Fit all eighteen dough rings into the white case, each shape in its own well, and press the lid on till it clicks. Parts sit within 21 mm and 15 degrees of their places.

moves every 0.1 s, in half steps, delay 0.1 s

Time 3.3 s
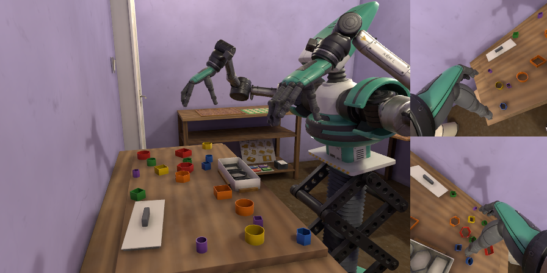C515 R495539522500600501403500477096t515488623i521606624m504606625r487607622l472604602e541533599 L553535418499600500598501522096t515512623i521394624m504394625r487393622l472396602e638540398

hold
R500506500 L500506500e493510501
R497524500e498510507 L497522500e489530499
R496544498e494520512 L496542498500500497500e490542497
R497552500500500497500e490532510 L496552498e495550496
R497552500e488542507 L498552501e498552497
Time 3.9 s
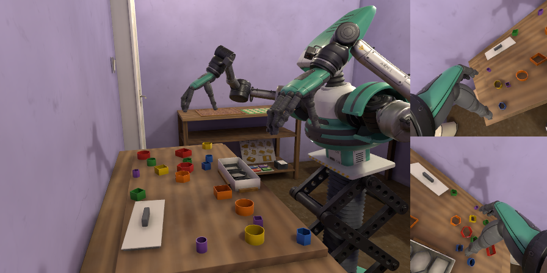C515 R495548522501600501403501477096t515488623i521606624m504606625r487607622l472604602e540538601 L552543418501600500598499522096t515512623i521394624m504394625r487393622l472396602e637548398

R500540500e488538507 L501544502e500546497
R506528501500500503500e488534504 L504530502e486552495
R507512502e488526501 L507514502500500503500e470552498
R504498502 L506500501e480532498
Le494508499
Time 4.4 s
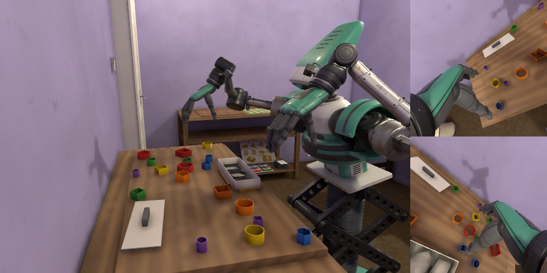C515 R495555522500600501403500477096t515488623i521606624m504606625r487607622l472604602e538545602 L552551418499600500597501522096t515512623i521394624m504394625r487393622l472396602e634559397

hold
R503502500
hold
B502500500
B508500498
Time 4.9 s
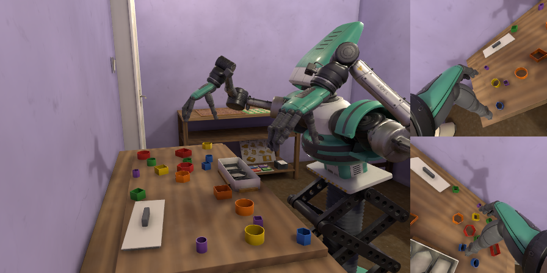C515 R495554522500600501403500477096t515488623i521606624m504606625r487607622l472604602e537545601 L553550418499600500597501522096t515512623i521394624m504394625r487393622l472396602e633559397

B517500496
B525500494
B529499493
B529499493
B524500495
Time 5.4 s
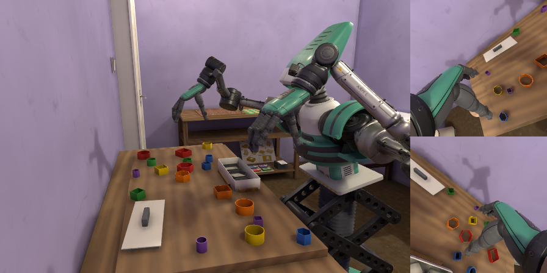C515 R482555523501600501402501479096t515488623i521606624m504606625r487607622l472604602e527545601 L537551417500600500598500520096t515512623i521394624m504394625r487393622l472396602e618560394

B516500496
B507500498
hold
hold
hold
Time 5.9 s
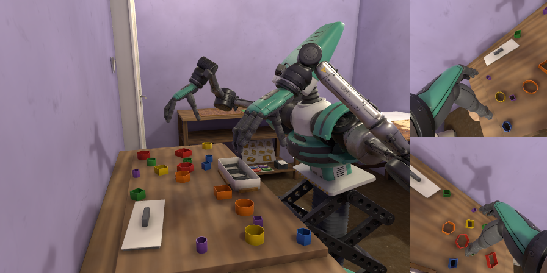C515 R478554523500600501402500480096t515488623i521606624m504606625r487607622l472604602e523545601 L533550417499600500598501519096t515512623i521394624m504394625r487393622l472396602e613560394

hold
hold
hold
hold
hold
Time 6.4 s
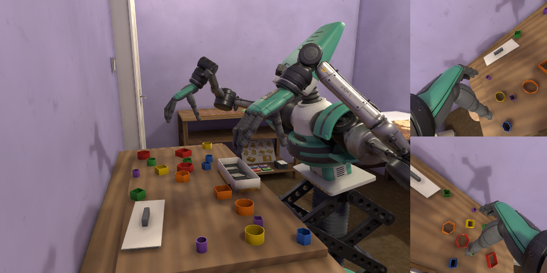C515 R478554523500600501402500480096t515488623i521606624m504606625r487607622l472604602e523545601 L533550417499600500598501520096t515512623i521394624m504394625r487393622l472396602e613559394

Lr500501500
Li501500500m501500500r500518501l500505503
Li502500500r501548490l503533506
Li502500500m502500500r502562461l507560489
Lr502542450l507556459
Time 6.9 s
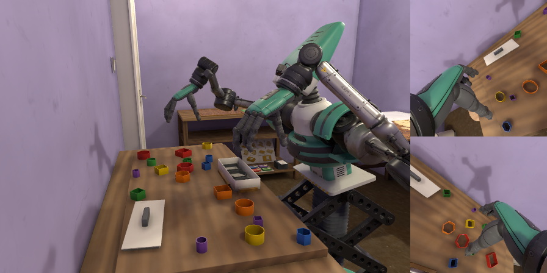C515 R478555523500600501402500480096t515488623i521606624m504606625r487607622l472604602e523545601 L533550417499600500598501520096t515512623i523395624m505394625r488445608l476434607e613560394

Lr501515460l502527455
hold
Ll501499493
Lr500500498l501500498
Rr500499500 Lr501500498l501500498
Ri501500500m501500500r500482501l500495503
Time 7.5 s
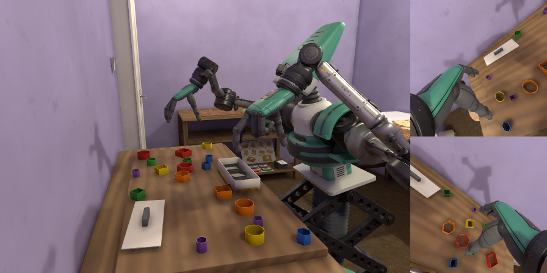C515 R478555523500600501402500480096t515488623i521606624m504606625r487607622l472604602e523545601 L533550417499600500598501520096t515512623i523394624m506394625r490460567l479461562e613559394

Ri502500500r501452490l503467506 Lr500500499l500500498
Ri502500500m502500500r502439461l507440489
Rr502458450l507444459
Rl502473455
Rr501498482l501496474
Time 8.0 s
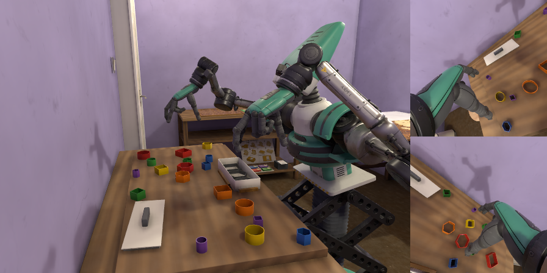C515 R478555523500600501402500480096t515488623i523606624m506606625r490540574l479537570e523545601 L533550417499600500598501520096t515512623i523394624m506394625r490460566l479461560e613559394

hold
Rr500500498l501500498
R502500499499500498500r500500498
R504504492495500496500l500500498
R505510481488500494500l500500498e500500500
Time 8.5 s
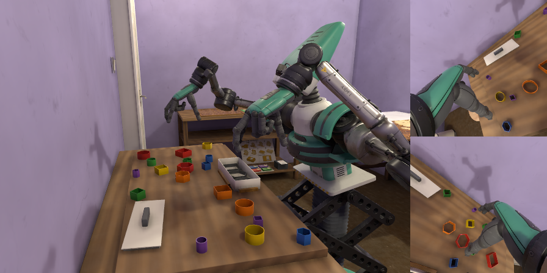C515 R479555522502600499402501480096t515488623i523606624m506606625r490540567l479539562e523546600 L533550417499600500598501520096t515512623i523394624m506394625r490460566l479461560e613559394

R509514470480502488500l500500498e501504504
R515518463474502482500e500506503
R520522454469504476500e500508503
R524520446461506469500e500508503
R529516439455510462500e502510509
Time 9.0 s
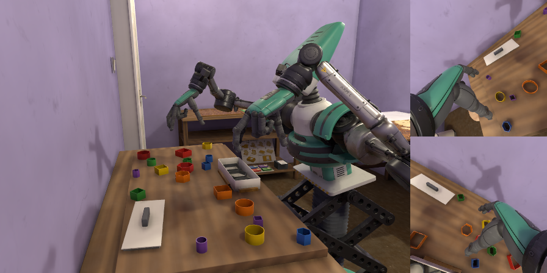C515 R483559512516596478403512481096t515488623i523606624m506606625r490540566l479539560e523547601 L533550417499600500598501520096t515512623i523394624m506394625r490460566l479461560e613560394

R532512434450516452500e502512509
R533502431444520445500e501514507
R532492430441526434500e502516509
R527480434438530424500e502516509
R515464441438536414500e503516510
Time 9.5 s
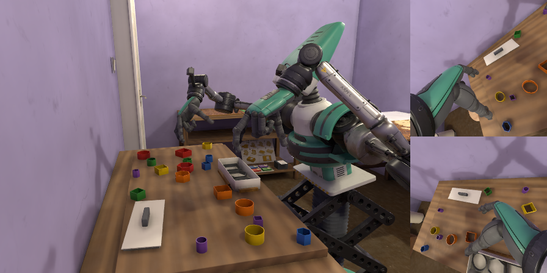C515 R494558490549548427419556482096t515488623i523606624m506606625r490540566l479539560e523550603 L533550417499600500598501520096t515512623i523394624m506394625r490460566l479461560e613559394

R499452450438542404500e502518509
R479442460438544394500e502518509
R459438474438546388500e502516509
R440434488439546383500e503514510
R427434504440542377500e503512508
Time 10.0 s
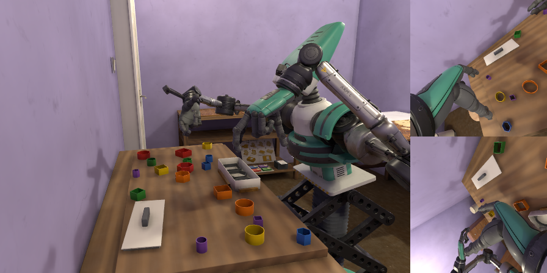C515 R487541479522468408478590463096t515488623i523606624m506606625r490540566l479539560e523554604 L533550417499600500598501520096t515512623i523394624m506394625r490460566l479461560e613560394

R417440517439538375500e502510506
R414450526439536375500e502508506
R415464533440532374500e502506506
R423474537440526377500
R434490536441524379500
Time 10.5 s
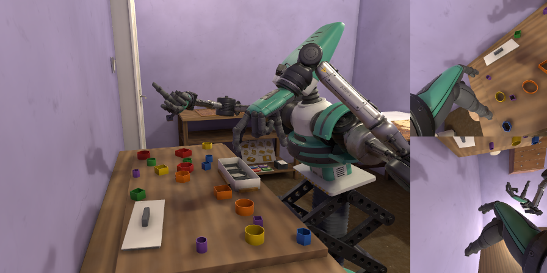C515 R459527487429455447545529415096t515488623i523606624m506606625r490540566l479539560e524555606 L533550417499600500598501520096t515512623i523394624m506394625r490460566l479461560e612560394

R446508532444522382500
R461524528446518385500e500500500
R476540521450518387500e500504500
R489552519455518390500
R501558517462518395500
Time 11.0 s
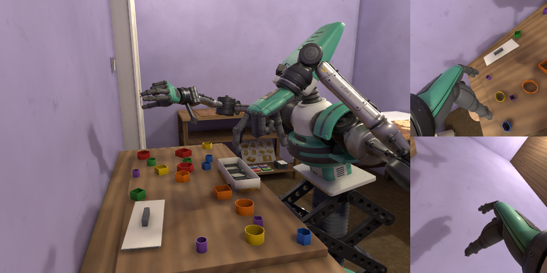C515 R449536495408523469518453413096t515488623i523606624m506606625r490540566l479539560e524554605 L533550417499600500598501520096t515512623i523394624m506394625r490460566l479461560e612560394

R506566521468520401500
R509568528476524407500
R507574538484526414500
R501574553493528422500
R491576573504528431500
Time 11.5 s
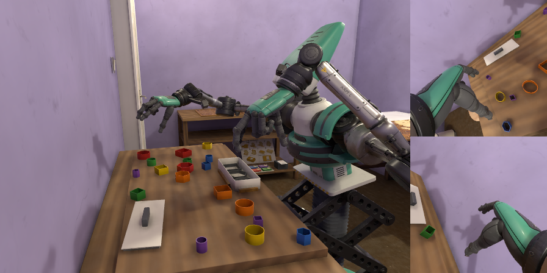C515 R452560505454585474446450432096t515488623i523606624m506606625r490540566l479539560e524555606 L533550417499600500598501520096t515512623i523394624m506394625r490460566l479461560e612560394

R480574592513526442500
R474572606518522451500
R474564609521518461500
R476552600519512472500
R482540585517508479500
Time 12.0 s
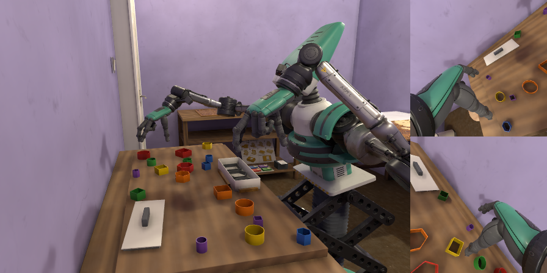C515 R448577530489599492420486441096t515488623i523606624m506606625r490540566l479539560e526556609 L533550417499600500598501520096t515512623i523394624m506394625r490460566l479461560e612560394

R490530566512504483500
R494520545509502488500
R497512525505502494500
hold
R500500503
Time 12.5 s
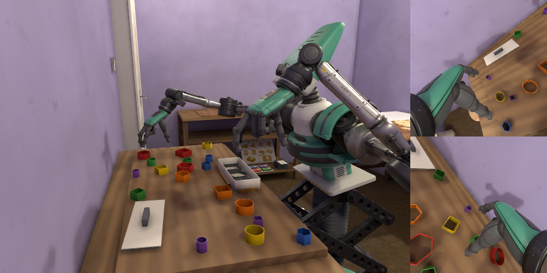C515 R446583544500600500418500443096t515488623i523606624m506606625r490540566l479539560e527557612 L533550417499600500598501520096t515512623i523394624m506394625r490460566l479461560e612560394

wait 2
R493506491t500502501i500495501m500498500 L496518495500510500500t500498501i500505501m500502500e571448506
R485510481t500507501i500489501m500492500 L494538489500520500500t500493501i500511501m500508500e616406519
R479514473t500511501i500486501m500488500 L504556482500526500500t500489501i501514501m500512500e617406533
R471520469t500512501i501488500m500488500 L513578477501532502500t500488501i501510500m500512500
R466524466t500512500i501496500m500488500 L526594475501534502500t500495500i500504500m500505500
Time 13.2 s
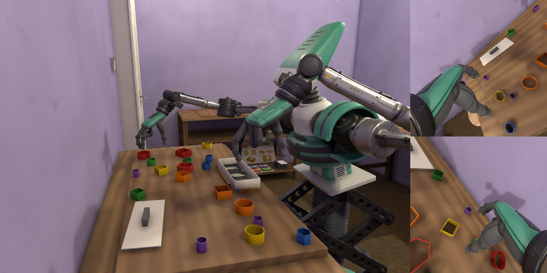C515 R443585540500600500418500443086t515495624i523594626m506598625r490540566l479539560e525557608 L532558415500600499600500507086t515505624i523406626m506402625r490460566l479461560e630546397

R466522463500502500500t500505500i500496500m500495500 L543596477501530502500t500495500i500502500m500505500
R469522463t500505500i500496500m500495500 L562592482501522502500t500495500i500502500m500503500
R467522465t500505500i500498500r500500499 L574584488501518502500t500481500i499510500m500510499r500500498l500499498
R469520466t501520499i499492500m500490499r500500498l500501498 L576574494500512500500t500496500i500502500m500502500r500500499l501500500
R471520469500502503500t500502500i500499500m500498500r500501500l500500499 L576566497500508500500t500504500i500497500m500499500r500500501
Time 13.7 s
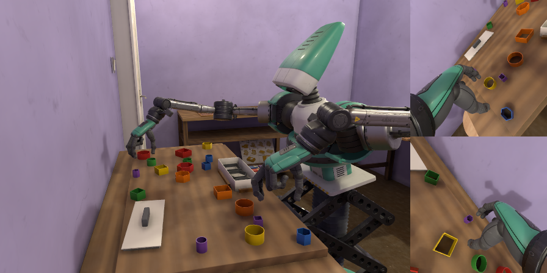C515 R433592530501600500417501444062t515509625i524586626m506586625r490540566l479539560e519559591 L547585410499600500598501481057t515488625i523416626m506414625r490460565l478461559e656539411

R475516474t499496500m500501500 L567554498r500500501l500500501e556514545
R481512479t499491500r500500501l500500501 L554538501
R489506486 L534522501
R496504495500500500500i500501500
hold
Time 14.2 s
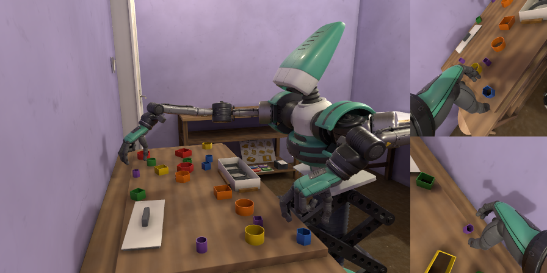C515 R428595524500600500417500444061t515509624i524585626m506585625r490540566l478539560e518559584 L561595409499600500598501479069t515495625i524411626m506411625r490460566l478461560e666541420

hold
R500502500t500501500 L500502500t500501500m500501501
R497514500500502500500t500507500i500494500m500494500 L497514500t500495500i500505500m500506501
R497528500500504500500t500512500i500489500m500488500 L493528501498502501500t500490500i500511500m500512500
R497538500t500512500i500489500m500488500 L490538500t500490500i500511500m500512500
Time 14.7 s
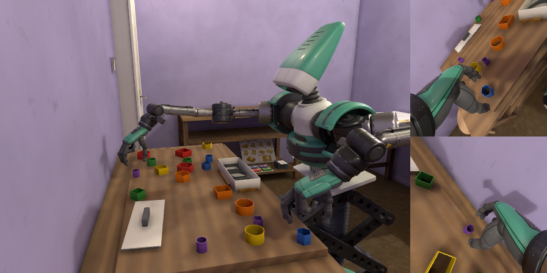C515 R428597524500600500417500445059t515510624i524584626m506584625r490540566l478539560e518560583 L561597409499600500598501479067t515495625i524412626m506413626r490460566l478461560e665541419

R497540500501502502500t500510500i500488500m500488500 L493538501t500490500i500511500m500513500
R499532498t500510500i500487500m500488500 L498530501t500491500i500512500m500513500
R502522499t500510500i500488500m500489500 L501522502t500491500i500513500m500506500
R501510502t500509500i500493500m500495500 Lt500490500i500506500m500506500
R501504502t500501499i500498499m500500499 L502504499t500498499i500502499m500503499
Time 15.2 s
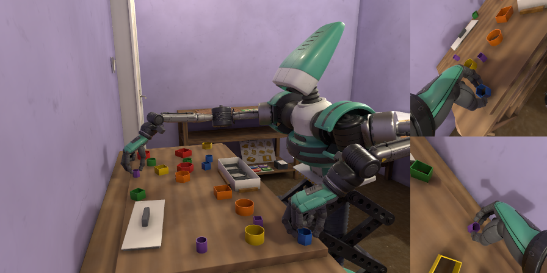C515 R427606524499600500416500446021t515527625i524564626m506563626r490540566l478539560e518564583 L559606410499600500597501478030t515478625i524433626m506433626r490460566l478461560e663541417

Rt501504498i499497498m500499498r500500499l501500499 Lt500495498i499503498m500505498r500500499l501500499
Rt502509497i499494498m500496498r500500497l501500497 L499500498t501491497i499506498m500507497r500500497l501500497
Rt502511497 Lt501489498
R500498500i499493498m500496499r500500497l501500497 L500496500t501489498r500500497l501500497
R500486500m500496499r500500497 L501484502r500500497
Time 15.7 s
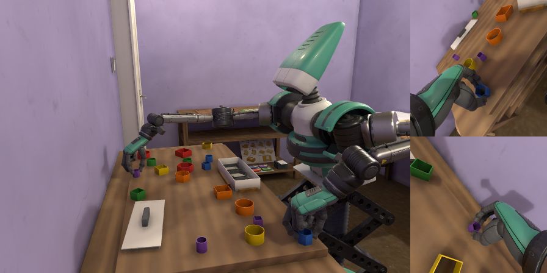C515 R427606524499600500416500446019t515528624i524563626m506562624r490540564l479539557e518564583 L559606409499600500597501478028t515478624i523434625m506435625r490460563l479461557e663541417

R500470500r500500497l501500498 L501470502l500500498
R500454500r500500497l500500498e498472497 L500456500r500500497l500500498
R502448499 L500450500
R503456500r500501497l500500498 L500458500r500499497l500499498
R501470502 L501470502
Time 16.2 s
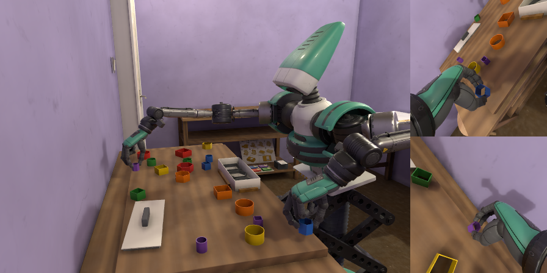C515 R427598524499600500416500446019t515528624i524563625m506562625r490540560l479539554e518559583 L559597409499600499597501478028t515478624i523434625m506435625r490460559l479461554e664541418

R498482501 L500484500
Rt502510498r499501498l500501499 L500494500r500499499l500499498
hold
hold
R530498497500508500500r500502499l500501499 Lr499499499
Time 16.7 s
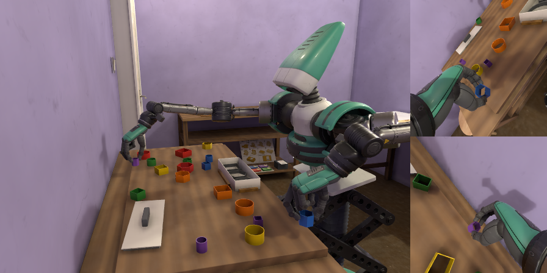C515 R427594524499600501416500446019t515528624i524563625m506561625r490541557l479540552e518558582 L559593410499600500597501478028t515478624i523434625m506435625r490459557l478459551e665541418

R562498495500518500500
R588498495500524500500
R601498493499528498500
R607498491499530498500e517492558
R607500491499530498500e515488542
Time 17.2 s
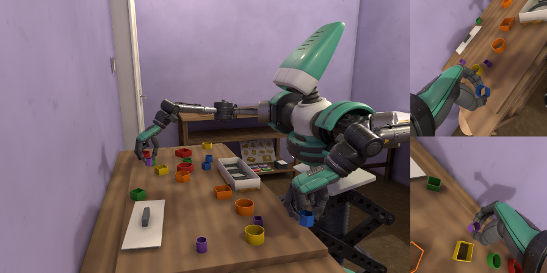C515 R447594522499600500407499464019t515528624i524563625m506561625r490543556l478541551e522558600 L559593410499600500597501478028t515478624i523434625m506435625r490458556l478459551e665541419

R605500492500530497500
R605498492500530497500
R608502492500530497500
R607500491500530500500
R607500491502530499500t503511497i498493498l500501500e494490489
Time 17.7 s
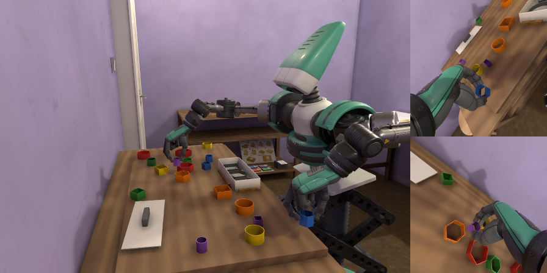C515 R473594521499600500401499488019t515528624i524563625m506561625r490543556l478541551e524558605 L559594410499600500597501478028t515478624i523434625m506435625r490458556l478459551e665541418

R607500491500530497500e491488479
R607498491500530497500e488490469
R608498489500530497500e488470461 L500498500
R608500489500530497500e490444455
R607498491500530497500e494430446
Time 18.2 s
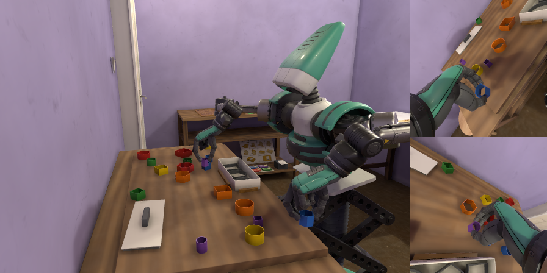C515 R501594518499600499401499516019t515528624i524563625m506561624r490543556l478542551e522554600 L559593410499600500597501478028t515478624i523434625m506435625r490458556l478459551e665541418

R601500490502528499500e496430440
R592502492502526499500e502430438
R573502494500520497500e508438445
R555500495500516497500e508454458
R532502498e508474474
